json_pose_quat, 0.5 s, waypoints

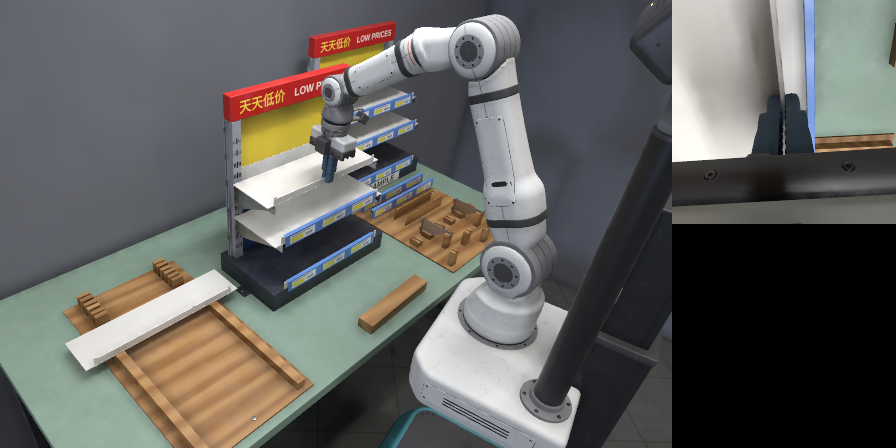R 559 -100 291, 4 5 -100, -98 21 -3, 3. Base. Camera -20 883 937, 40 -72 -57, -84 -53 8
{"arm": {"position": [0.559, -0.100, 0.291], "rotation": [0.031, -0.628, 0.777, 0.006], "gripper": 0.003}, "base": [0.000, 0.000, 0.000]}

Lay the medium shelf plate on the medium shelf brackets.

{"arm": {"position": [0.559, -0.100, 0.286], "gripper": 0.024}}
